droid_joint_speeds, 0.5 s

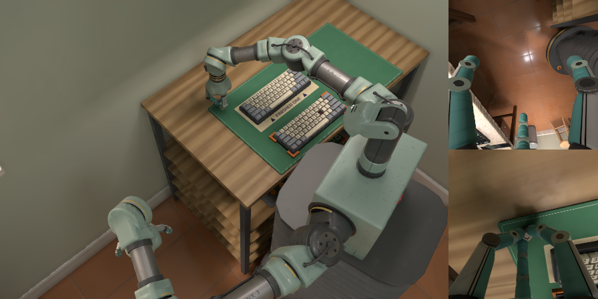R joints 89 21 -112 51 -101 85 -29, 646 -220 28, 0 0 -100, -84 -54 0, 8, tips 0 -6 145, 14 7 146, -13 6 146. L joints 120 74 -104 108 -123 127 -101, 403 433 245, 0 0 -100, 0 -100 0, 142, tips 0 82 147, 71 -41 147, -71 -41 147. Torso joints 341. Base. Camera -24 633 1386, 33 -43 -84, -82 -57 -4

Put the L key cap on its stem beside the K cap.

[0.25, 0.58, -0.04, 1.07, -0.20, -0.01, 0.87, 1.00, 0.000, 0.000, 0.000, 0.000, 0.000, 0.000, 0.000, 0.000, 0.000, 0.00, 0.00, 0.00, 0.00, 0.00, 0.00, 0.00, 0.00, 0.000, 0.000, 0.000, 0.000, 0.000, 0.000, 0.000, 0.000, 0.000, 0.000, 0.000, 0.000, 0.000]
